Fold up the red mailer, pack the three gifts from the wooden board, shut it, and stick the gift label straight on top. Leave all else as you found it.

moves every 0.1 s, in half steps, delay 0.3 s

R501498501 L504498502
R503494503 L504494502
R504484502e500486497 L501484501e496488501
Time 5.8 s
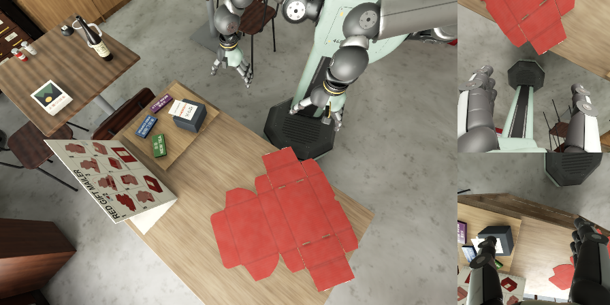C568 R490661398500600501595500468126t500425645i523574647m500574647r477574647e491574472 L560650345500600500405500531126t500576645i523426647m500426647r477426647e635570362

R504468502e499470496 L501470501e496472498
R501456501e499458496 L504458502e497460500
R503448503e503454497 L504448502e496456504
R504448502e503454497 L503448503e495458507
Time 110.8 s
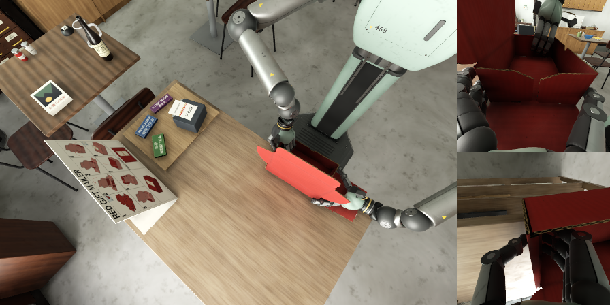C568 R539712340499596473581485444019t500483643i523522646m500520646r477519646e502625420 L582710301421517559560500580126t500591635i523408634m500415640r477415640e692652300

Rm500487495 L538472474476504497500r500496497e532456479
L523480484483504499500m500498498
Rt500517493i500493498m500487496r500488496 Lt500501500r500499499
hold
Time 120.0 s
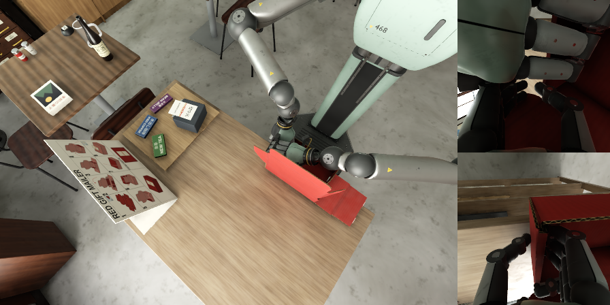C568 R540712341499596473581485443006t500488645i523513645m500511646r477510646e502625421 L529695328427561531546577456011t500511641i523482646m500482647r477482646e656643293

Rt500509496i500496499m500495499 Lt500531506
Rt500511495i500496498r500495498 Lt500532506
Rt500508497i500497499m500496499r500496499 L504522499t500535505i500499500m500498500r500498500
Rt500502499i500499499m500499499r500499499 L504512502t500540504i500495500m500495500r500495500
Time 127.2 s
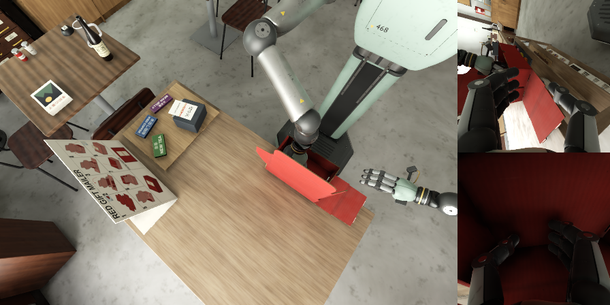C568 R547714318491597476578492439050t500465645i523533647m500533647r477533646e514612389 L620704302424547545545588483049t500534645i523467647m500467647r477467646e728619301

L504518504468512518500
L506532492477508513500
L508540482488504508500
Rt500498502 L501536475496502504500
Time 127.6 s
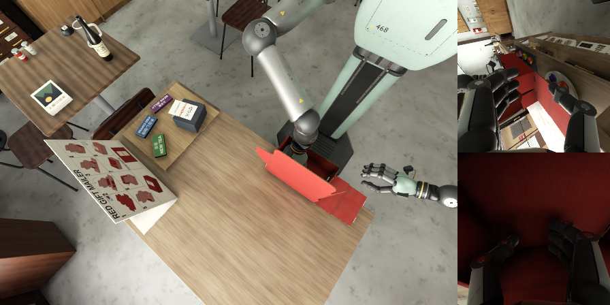C568 R547714318491597476579492439050t500465644i523533647m500533647r477533646e514612390 L621706305421546540524584451049t500534645i523467647m500467647r477467646e730618302

L492526470
L483508467
L477490469499500499500
L478472482
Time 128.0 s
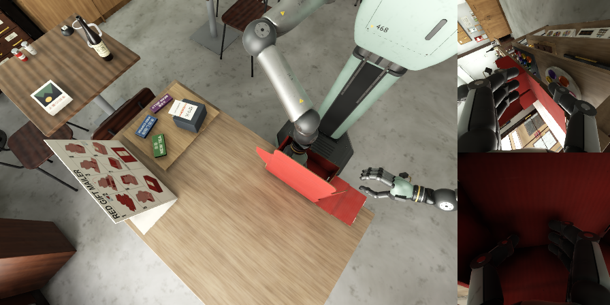C568 R547714318491597476579492439050t500465644i523533646m500533647r477533646e514612390 L622713301419545538516579441049t500534645i523467647m500467647r477467646e728623302

Rt500497501 L479454492501500499500
L480438499
L477430505503500497500
L471430510507500496500
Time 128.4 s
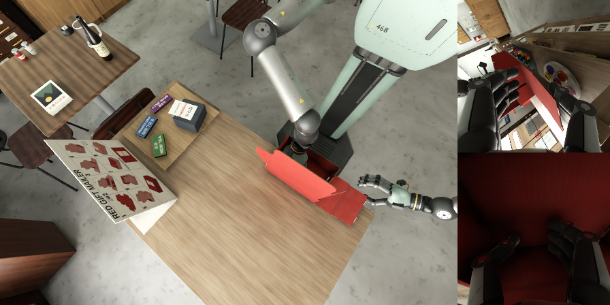C568 R547714318491597476578492438050t500466645i523533647m500533647r477533646e514612389 L618712295419545538516579440049t500534645i523467647m500467647r477467646e725624300

Ri500499500 L463434512510502496500t500500501
L453440513511504498500
L445448517513504499500
Rt500497501 L438454518513502499500t500498500e468512480
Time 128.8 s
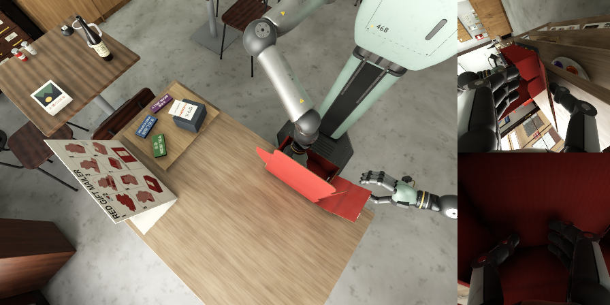C568 R547714318491597476578492438050t500466645i523533647m500533647r477533646e514612389 L614700295420546539517580442050t500535645i523467647m500467647r477467646e727619300

L437464520511502498500
L432474521510502499500
L432486524510502499500
L435496521510502502500t500498499
